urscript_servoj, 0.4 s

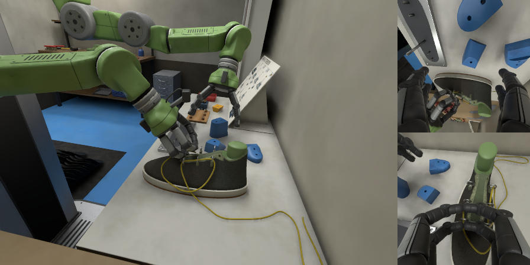R joints -25 -36 82 49 11 -66 123, 559 -3 83, 62 17 -77, 22 -97 -4, 0, tips 18 -7 131, 18 5 131, -18 6 132, -18 -8 131. L joints 6 23 52 21 157 132 -49, 596 146 116, -11 -43 -90, 99 -3 -11, 126, tips 18 74 147, 18 -74 147, -18 -74 147, -18 74 147. Torso joints 722. Base. Camera 639 -397 349, -14 87 -47, 98 20 7
servoj([-0.4364, -0.6303, 1.4395, 0.8609, 0.1896, -1.1518, 2.1413]) # right
rq_move(255) # right
set_thumb([0.018, -0.007, 0.131]) # right
set_index([0.018, 0.005, 0.131]) # right
set_middle([-0.018, 0.006, 0.132]) # right
set_ring([-0.018, -0.008, 0.131]) # right
servoj([0.1011, 0.3990, 0.9111, 0.3720, 2.7408, 2.3018, -0.8633]) # left
rq_move(0) # left
set_thumb([0.018, 0.074, 0.147]) # left
set_index([0.018, -0.074, 0.147]) # left
set_middle([-0.018, -0.074, 0.147]) # left
set_ring([-0.018, 0.074, 0.147]) # left
set_torso([0.722])
set_base([0.000, 0.000, 0.0000])

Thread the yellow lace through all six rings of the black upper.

servoj([-0.4354, -0.6293, 1.4388, 0.8597, 0.1906, -1.1517, 2.1396]) # right
rq_move(235) # right
set_thumb([0.018, -0.012, 0.131]) # right
set_index([0.018, 0.013, 0.131]) # right
set_middle([-0.018, 0.016, 0.130]) # right
set_ring([-0.018, -0.013, 0.130]) # right
servoj([0.1007, 0.4005, 0.9097, 0.3714, 2.7408, 2.3014, -0.8627]) # left
set_base([0.000, 0.000, -0.0002])
